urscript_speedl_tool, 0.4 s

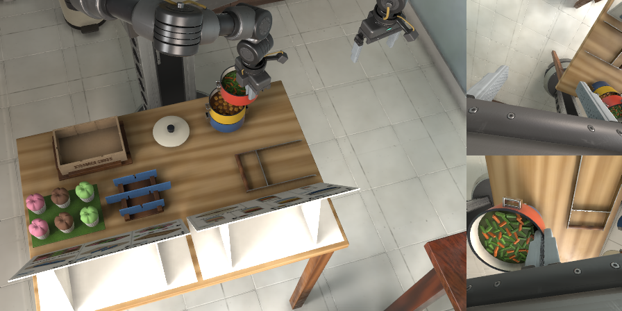R 92 1281 919, 1 100 -1, 54 -1 -84, 3. L 420 1145 977, 0 100 0, -89 0 -46, 110. Base. Camera 1475, 3 87 49, 100 -3 0

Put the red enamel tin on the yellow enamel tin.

speedl(in_tool([-0.040, -0.032, 0.029, 0.02, -0.01, -0.25]), a=5) # right
rq_move(255) # right
speedl(in_tool([0.000, 0.000, 0.000, 0.00, 0.00, 0.00]), a=5) # left
rq_move(0) # left
set_base([0.000, 0.000, 0.000])
